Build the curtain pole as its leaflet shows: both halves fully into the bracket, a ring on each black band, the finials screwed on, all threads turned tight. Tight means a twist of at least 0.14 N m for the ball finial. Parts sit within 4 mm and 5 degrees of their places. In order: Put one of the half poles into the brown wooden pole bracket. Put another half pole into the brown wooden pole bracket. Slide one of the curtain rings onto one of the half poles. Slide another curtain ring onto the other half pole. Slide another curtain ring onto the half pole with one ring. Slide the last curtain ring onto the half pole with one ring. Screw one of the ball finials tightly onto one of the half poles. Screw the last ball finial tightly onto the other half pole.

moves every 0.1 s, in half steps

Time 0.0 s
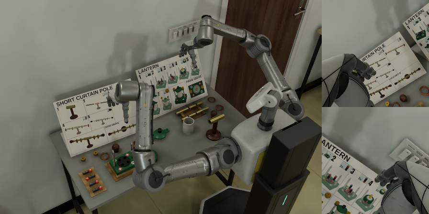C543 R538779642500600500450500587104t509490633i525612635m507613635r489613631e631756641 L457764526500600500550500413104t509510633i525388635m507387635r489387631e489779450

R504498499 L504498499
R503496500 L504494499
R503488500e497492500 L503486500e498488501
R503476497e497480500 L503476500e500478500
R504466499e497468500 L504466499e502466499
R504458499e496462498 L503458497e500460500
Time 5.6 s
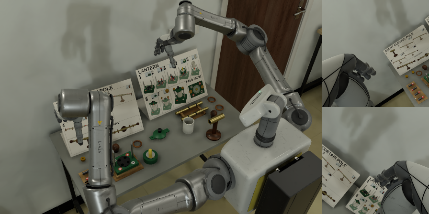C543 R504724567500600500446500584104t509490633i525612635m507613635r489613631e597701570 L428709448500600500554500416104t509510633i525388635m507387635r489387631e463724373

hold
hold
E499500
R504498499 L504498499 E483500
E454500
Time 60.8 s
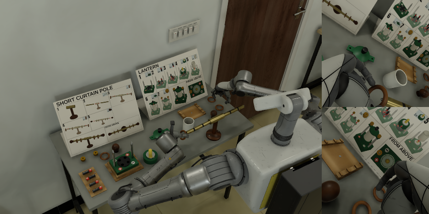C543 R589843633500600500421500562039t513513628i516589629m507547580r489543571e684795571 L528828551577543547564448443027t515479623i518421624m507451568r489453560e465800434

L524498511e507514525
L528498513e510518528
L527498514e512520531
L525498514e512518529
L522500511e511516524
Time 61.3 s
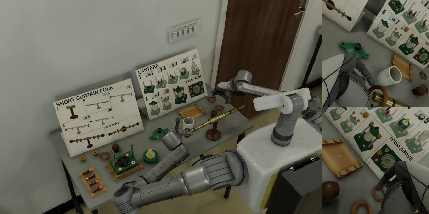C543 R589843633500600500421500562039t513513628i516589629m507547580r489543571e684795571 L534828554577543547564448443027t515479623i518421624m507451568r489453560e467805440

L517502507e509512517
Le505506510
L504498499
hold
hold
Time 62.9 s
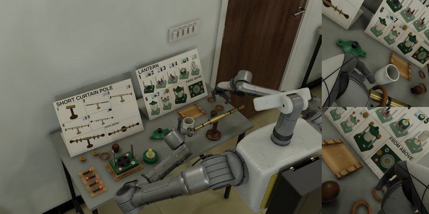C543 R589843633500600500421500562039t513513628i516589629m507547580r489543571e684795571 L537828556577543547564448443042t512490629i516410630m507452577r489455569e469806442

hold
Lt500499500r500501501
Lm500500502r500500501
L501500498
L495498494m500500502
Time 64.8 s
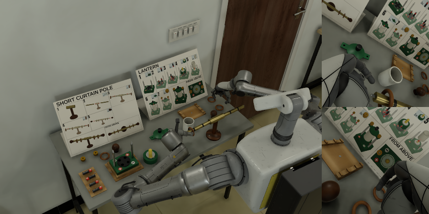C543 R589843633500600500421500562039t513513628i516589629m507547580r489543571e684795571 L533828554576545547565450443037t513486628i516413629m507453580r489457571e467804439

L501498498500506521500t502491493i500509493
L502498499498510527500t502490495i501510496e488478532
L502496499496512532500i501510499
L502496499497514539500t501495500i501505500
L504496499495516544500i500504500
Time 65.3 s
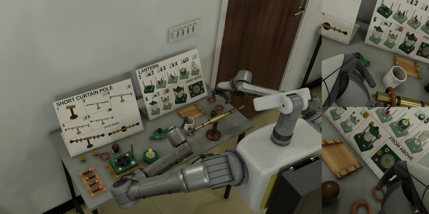C543 R589843633500600500421500562039t513513628i516589629m507547580r489543571e684795571 L533828553565565539571468437019t516475622i517426623m507453580r489457571e465799446

L506496500491518550500t500497500i500502500
L506498500488520553500t499504500i500503500e495460580
L508498500486522554500t500499499i501505499m500500499r500500499
L508498500482522551500t500497500i500500501m500500501r500499500
L508498500481522551500t500496500i500501500m500499500r500500499
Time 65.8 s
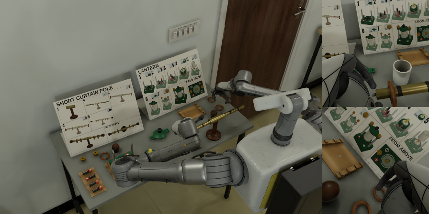C543 R589843633500600500421500562039t513513628i516589629m507547580r489543571e684795571 L533829553534592521567492426015t516473622i518429624m507453580r489456571e464791465

L506500500480522546500t500493499i500504498m500500498r500500498
L506500502480520540500t500499500i500499500m500499500r500501500e515460574
L504500499481516534500m500500501r500500501
L506498500483514528500
L510500503487512521500
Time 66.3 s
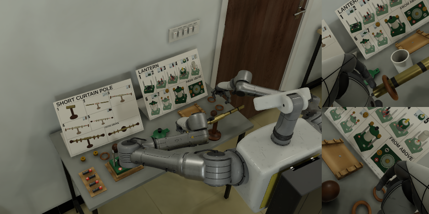C543 R589843633500600500421500562039t513513628i516589629m507547580r489543571e684795571 L534830553505600503556500417014t516471622i518428624m507453580r489457571e469783482

L515498507492508514500
L524498511496504507500
L532498518
L536498519
L535498521e528502538
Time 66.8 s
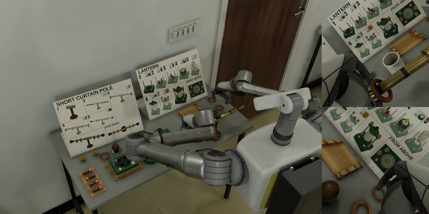C543 R589843633500600500421500562039t513513628i516589629m507547580r489543571e684795571 L540830556500600500554500416014t516471622i518428624m507453580r489456571e475783492

L535496521e528498538
L536498519
L536498519
L532498518
L525496514
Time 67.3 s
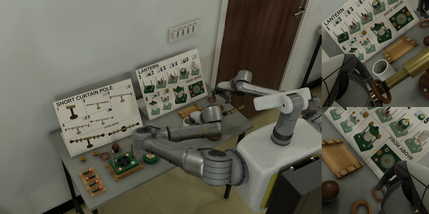C543 R589843633500600500421500562039t513513628i516589629m507547580r489543571e684795571 L549830562500600500554500416014t516471622i518428624m507453580r489456571e483784501

L517496507
L511498503
L510498503
hold
hold
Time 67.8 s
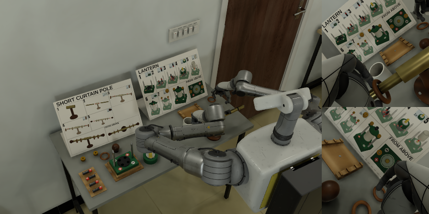C543 R589843633500600500421500562039t513513628i516589629m507547580r489543571e684795571 L552830564500600500554500416014t516471622i518428624m507453580r489456571e486784503

hold
hold
hold
hold
hold
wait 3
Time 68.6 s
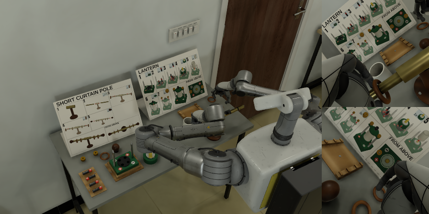C543 R589843633500600500421500562039t513513628i516589629m507547580r489543571e684795571 L552830564500600500554500416014t516471622i518428624m507453580r489456571e486784503

hold
L499498498
hold
R497496495
hold
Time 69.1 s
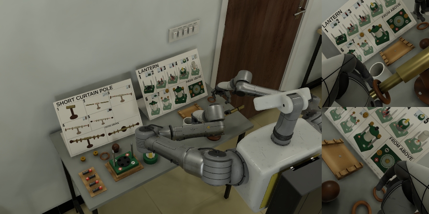C543 R589843632500600500421500562039t513513628i516589629m507547580r489543571e684795571 L552830564500600500554500416014t516471622i518428624m507453580r489456571e485784503

hold
R499498498
hold
R499500498 L497498495t500502500i500498500
R499512498 L492496493t499505501i499495500
R501528498 L486490490t499508500i499491499
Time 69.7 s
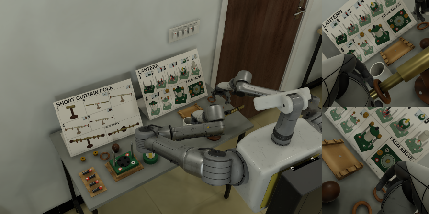C543 R589844633500600500421500562039t513513628i516589629m507547580r489543571e684795570 L551829564500600500554500416017t516473622i518426624m507453580r489456571e485784503

R501540496 L488476490t498510502i498490502e488480498
R501544498 L492460493t498511505i499489505
R499540498 L489446495500502500500i499492506
R499532498 L478442491498504499500t499506503
R499522496 L455448489498508499500i500499501
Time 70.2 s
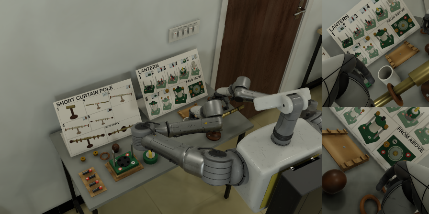C543 R589855633500600500421500562039t513513628i516589629m507547580r489543571e682800568 L548819562500600500552500415038t513486627i516411629m507453580r489456571e481778502

R499514496 L432458484497512497500t499503500
R499508496 L408466480497516495500t500501500e424456414
L392470478497520495500t500500501
L382476477497524495500
L376482475497524495500
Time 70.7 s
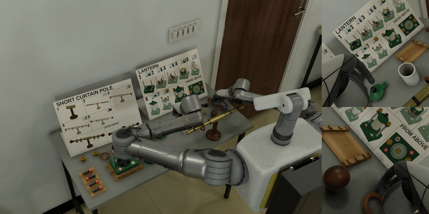C543 R589857632500600500421500562039t513513628i516589629m507547580r489543571e682802568 L524811558503600497539496408039t513488628i516411629m507453580r489456571e463767480

L372488474499524496500t500499500
L372494474499524496500e459454375
L372496474499524496500e471448389
L372496474502524494500
L374498474502524494500
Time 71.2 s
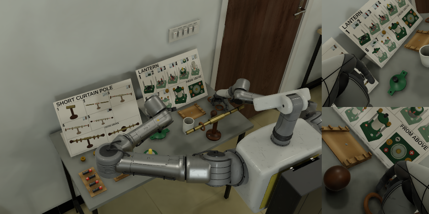C543 R589857632500600500421500562039t513513628i516589629m507547580r489543571e682802568 L492810552506600495517494402038t513487628i516411629m507453580r489456571e452755449

L373500476501524496500
L374508474503524497500
L376516475503524497500
L380530476503524497500
L386546478503522497500
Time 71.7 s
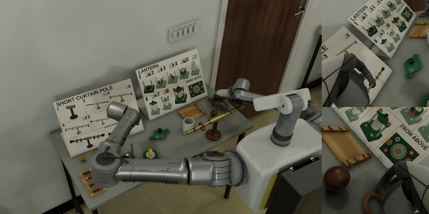C543 R589857632500600500421500562039t513513628i516589629m507547580r489543571e682802568 L459813546509599495495496400038t513487628i516411629m507453580r489456571e452748436

L398566479503520497500
L408578480502518499500
L420582482502516499500
L432580484502514499500e504554535
L445570488504512501500e506548535
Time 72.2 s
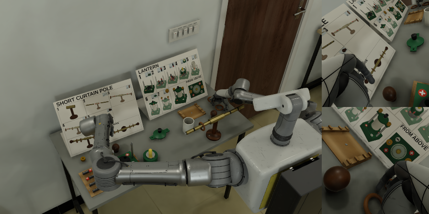C543 R588857632500600500421500562039t513513628i516589629m507547580r489543571e682802568 L436833542512599496479499402038t513487628i516411629m507453580r489456571e452760441

L457556489501510502500
L469540493502506501500
L479528494502504501500
L490512497
L499502498
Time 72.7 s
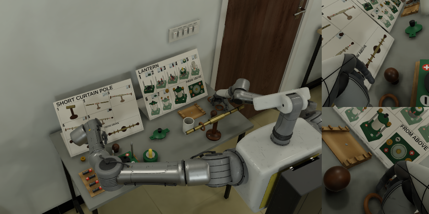C543 R588857632500600500421500562039t513513628i516589629m507547580r489543571e682801567 L427843541512599497474501403038t513487628i516411629m507453580r489456571e454767446

hold
hold
R502498501
hold
hold
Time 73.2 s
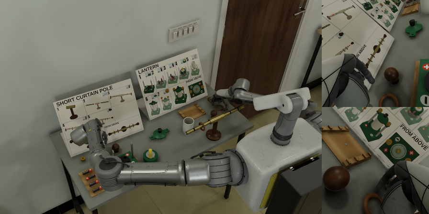C543 R589857632500600500421500562039t513513628i516589629m507547580r489543571e682801568 L427843541512599497474500403038t513487628i516411629m507453580r489456571e454767446

L504496501
hold
hold
hold
R502502499t501504496i500496497 L507512498
R504504499t501506494i500495495 L509526498
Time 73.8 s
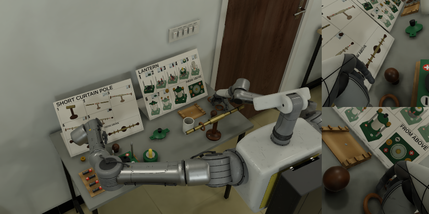C543 R589857632500600500421500562037t513514627i516588629m507547580r489543571e682801568 L428844541512599497474500403038t513487628i516411629m507453580r489456571e454768446

R504508499i500495495 L509540497
R504506501i500496497 L507542498499500502500
R502504499t500501499i500495499 L507538498
Rt500501500 L507530498
Rt500502500i500499500 L505522497500500500500
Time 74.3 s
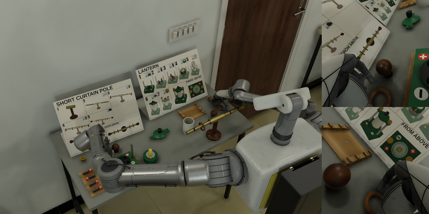C543 R589859632500600500421500562029t514518622i517580624m507547580r489543571e682802567 L429854541511599497474500403038t513487628i516411629m507453580r489456571e455773447

Rt500502503i501497499m500500499 L505516497
Rt500504502i501495498m500500497r500501497
Rt500503502m500500496r500500497 L502500499
Rt500505499i500495499r500500497
R502500499i500496500m500500497r500500497
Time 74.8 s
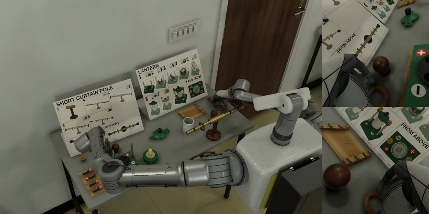C543 R589858632500600500421500562027t514519624i517578623m507547576r489543568e682802567 L430857540512599497474500403038t513487628i516411629m507453580r489456571e455775448

R502494499
R502486499t500504499m500500498r500501498
R502478499t500504498
R501476498t500505498i500495499r500501499
R501474498t501506498i501494499m500501498r500500499
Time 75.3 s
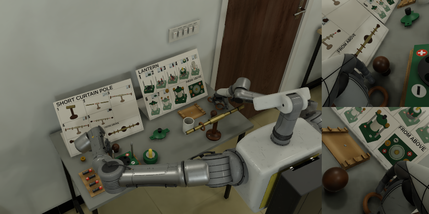C543 R589855632500600500421500562026t515520623i517578624m507547574r489545566e683800568 L430857540512599497474500403038t513487628i516411629m507453580r489456571e455775448

R500472500t501508498i501492498r500501498
R500468500t500509498i501491498m500501497r500501498
R501470498t501510498i502490497r500501498
R502480499t501511498i502489497m500500497r500501498
hold
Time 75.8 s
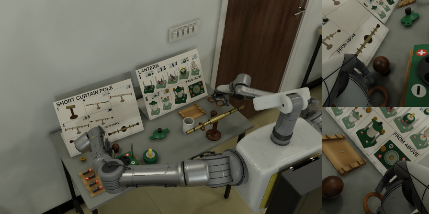C543 R589848632500600500421500562027t515520622i517578624m507548570r489546563e683798569 L430857540512599497474500403038t513487628i516411629m507453580r489456571e455775448

Rt501511498m500500498r500501498
hold
hold
hold
R502498499
R504500499
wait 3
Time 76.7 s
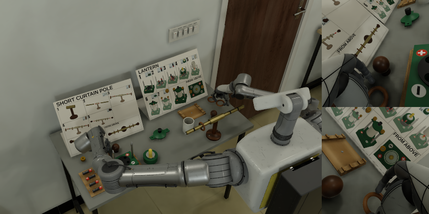C543 R589849633500600500421500562027t515520622i517578624m507548569r489547561e684798569 L430857540512599497474500403038t513487628i516411629m507453580r489456571e455775448

R514490494497504503500 L502500499t501497497i500503497
R528484490493508508500 L502504499t501496495i500505495
R544476484488512513500 L502504499t501496495i500505495
R556470479483516516500 L501504498t501497497i501505497
R568462475480520517500 Li501505499
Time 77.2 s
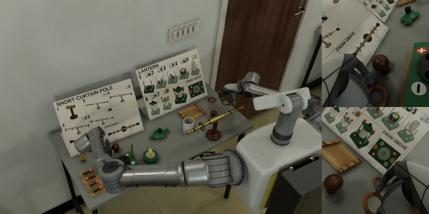C543 R598843629490599491428499569027t515520622i517578624m507548569r489547561e693796566 L429858540512599497474500403030t514482623i516418624m507453580r489456571e456776448

R576460471478520518500 Lt500498499
R580458470475522520500 Lt500501502i500501499
R580460470473522519500 Lt499497503i500503499m500500499r500500499
R576460471473522519500 Lt500496503i501504499m500500497r500500497
R571462473473522519500 Lt500495499i501505499m500500496
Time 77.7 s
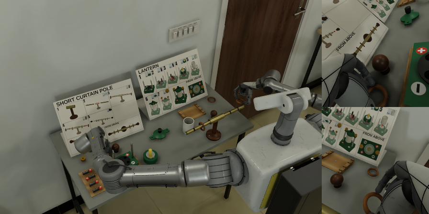C543 R616833620470592475443504582027t515520622i517578624m507548569r489547561e713790556 L429858540512599497474500403028t514481625i517422623m507453578r489456569e456776449

R564466475471522519500 L502500499t500495498r500500497
R555472477471522519500 L502500499t500496498i500504499m500500497r500499497
R544478480471520519500 L502492499t500496499
R534484483470520516500 L501484498t500496499i500505499m500500498
R522490488470520516500e516488488 L501478498t500496499r500500499e496484501
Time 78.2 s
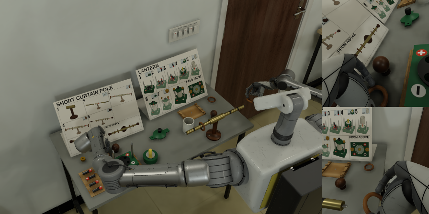C543 R627826615450578461458518589027t515520622i517578624m507548569r489547561e725783548 L430856540512599497474500403027t514481624i517422623m507453574r489455566e456775448

R512494489470520516500 L501476498t500495499i501505499m500500498r500500499
R505498491470520516500 L501474498t500494499i501506499r500500498
R498502491471520514500 L502472499t500493498i501507498m500500497r500499498
R497504491469520514500 L501470498t500492498i501508498r500499498
R497502491469518514500 L501470498t500491498i501509498m500499497r500499498
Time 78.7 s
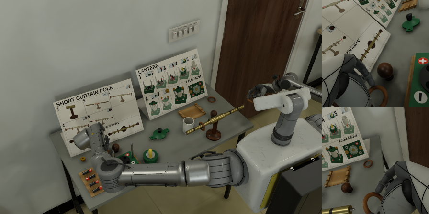C543 R627826612433558454471537588027t515520622i517578624m507548569r489547561e727784545 L430850540511599497474500403027t514481623i517423623m507453571r489455563e454771446

R498502493471518512500 L502480499t500490498i501510497r500499498
R496504493474516511500 Lt500490498m500499498r500499498
R486506485479512508500 Lt501490498
R475506480483510507500 Lt501490498m500500499r500500499
R472506477 Lt501490498m500500499r500500499
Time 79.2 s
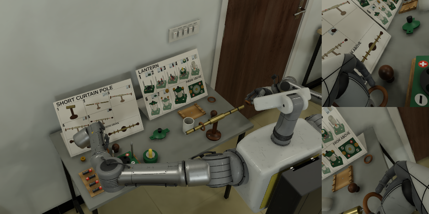C543 R622827609423543452477552582027t515520622i517578624m507548569r489547561e726787544 L430848540512599497474500403027t514481623i517423623m507452569r489454561e454770446

R475504480498502501500 Lt501490498
R485500487 Lt501490498
Lt501490498
Lt501490498
Lt501490498
R501500498 L502494499t501490498
R494500494 L509482498499496498500t501490498
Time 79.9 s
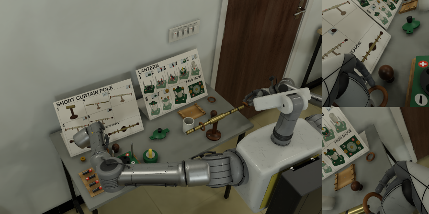C543 R620828607423542452477552582027t515520622i517578624m507548569r489547561e726788544 L430848540512599497474500403027t514481623i517423623m507452568r489454560e454770446

R485500489 L519464499500492494500t501490498
R479498485 L529444500498488491500t501490498
R476498482 L537428501497484489500t501490498
R476498482 L545414503498480487500t501490498e493442475
R478500483 L551408503497478482500t501490498
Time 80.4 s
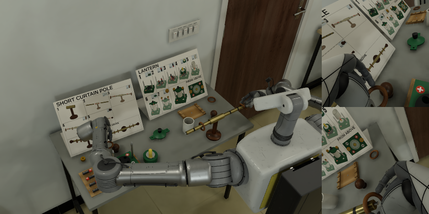C543 R614828604423543452477552582027t515520622i517578624m507548569r489547561e724790545 L438834541520598497486499401027t514481623i517423623m507452568r489454560e452760440

R481500486 L560406503498474480500t501490498
R486500490 L566414503496472478500t501490498
R492500491 L570430502497472476500t501490498
L572446503497470474500t501490498i502511496
R501500498t503511498i501489497m500501499r500500499 L574466504495468474500t501490498
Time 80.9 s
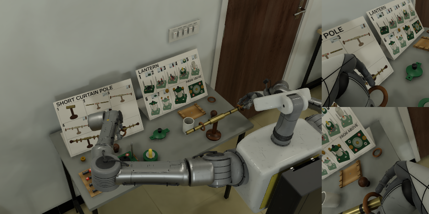C543 R611828602423542452477552582027t515520622i517578624m507548569r489547561e723791545 L455814542538592501510497401027t514481623i517423623m507452568r489454560e452747432

L576480504495470474500t501490498
Rt504511498 L574492504495470474500t500490498
Rt503511498 L574498504497470474500t500489498
Rt503511498 L575500502497470474500
Rt503511498 L575502502496470472500
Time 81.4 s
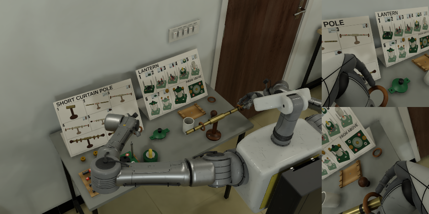C543 R611828602423542452477552582027t515520622i517578624m507549568r489547560e723791545 L475811544556582510535488407028t514481623i517423623m507452568r489454560e453745428

Rt503511498 L577502502496470472500
Rt503511498 L577502502496470472500e499520502
Rt504511498 L577504502496470472500e498530499
Rt504511498e495504503 L577506502496470472500e499544502
Rt504511498 L577516502496470472500
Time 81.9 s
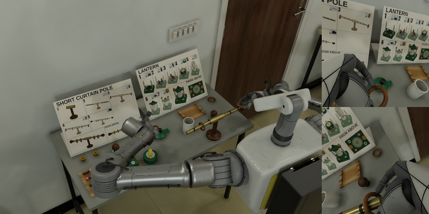C543 R611828602423542452477552582027t515520622i517578624m507549568r489547560e723792545 L495812545570567524554473420028t514481623i517423623m507452568r489454560e453751427

Rt504511498 L577524502497470470500
Rt504511498 L577538500497472470500
Rt504511498 L577544502498472472500
Rt504511498 L573550501498472472500
Rt504511498 L570550502497476474500
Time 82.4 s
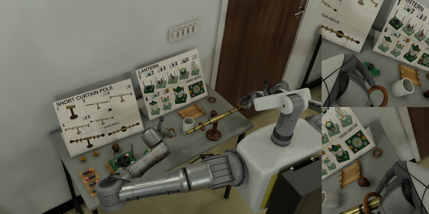C543 R611828602423542452477552582027t515520622i517578624m507549568r489547560e723792545 L514820546576550541563456436028t514481623i517423623m507452568r489454560e456777428

Rt504511498 L565542507498482479500
Rt504511498i501489496 L556530515500488487500e530580526
Rt504511498 L545518518500494494500
Rt504511498 L533510514
Rt504511498 L519504508
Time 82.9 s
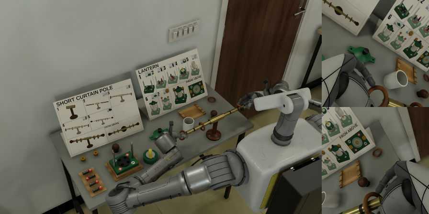C543 R611828602423542452477552582027t515520622i517578624m507549568r489547560e723791545 L527827550577542548564448443028t514481623i517423623m507452568r489454560e462796434

Rt504511498
Rt504511498 L501498498
Rt504511498
Rt504511498
Rt504511498
Rt504511498
Rt504511498 L499500498
Rt504511498
Rt504511498
Rt504511498
Rt504511498
Rt502506499i501494498
Rt500501500i500499500
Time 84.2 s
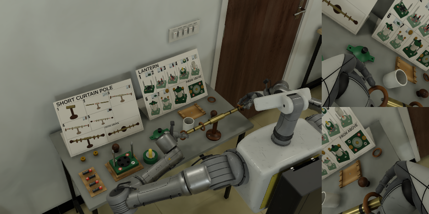C543 R611828602423542452477552582027t515520622i517578624m507549568r489547560e723791545 L528828551577542548564448443028t514481623i517423623m507452568r489454560e463796434

Rt500499500i500501500
hold
Rt500498500i500502500
Rt499496503i499506501m500499505r500498504
Rt498493506i499509504m500499506r500499505
